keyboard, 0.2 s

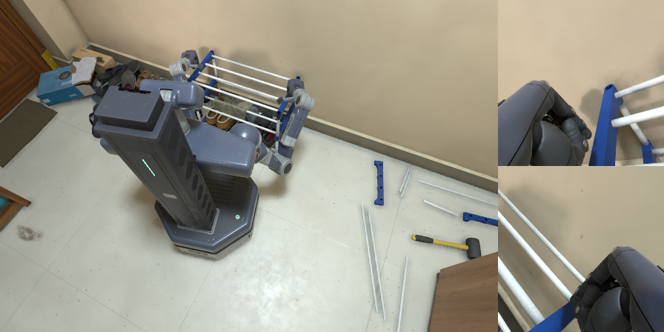R 145 1131 1042, -13 89 44, -7 -45 89, 0, tips 21 44 81, 18 48 125, 6 43 75, -10 40 66, -22 38 59. L -348 1131 1278, 13 89 43, -8 44 -89, 0, tips 21 -44 81, 17 -48 124, 6 -43 75, -10 -40 66, -22 -38 60. Base. Camera 1586, -5 88 48, 100 5 0

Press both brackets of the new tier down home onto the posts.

R> a18 s35 L> a18 f1 s35
